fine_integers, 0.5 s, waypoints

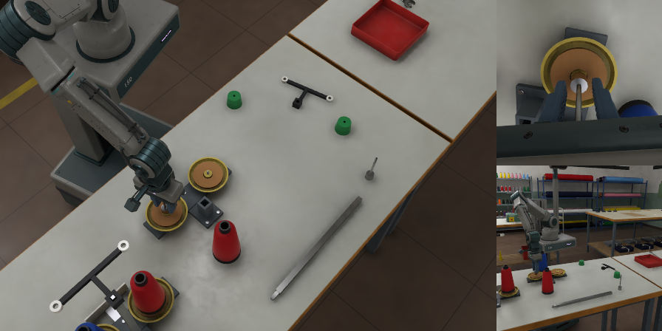R 454 -334 72, 1 0 -100, -100 -1 -1, 31. Base. Camera 911 -770 1264, -23 46 -86, 89 46 0
45443,-33358,7186,-22290,22036,-48,3084,0,0,0

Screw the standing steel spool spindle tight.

45432,-33359,6922,-27398,15249,-21,3084,0,-1,1
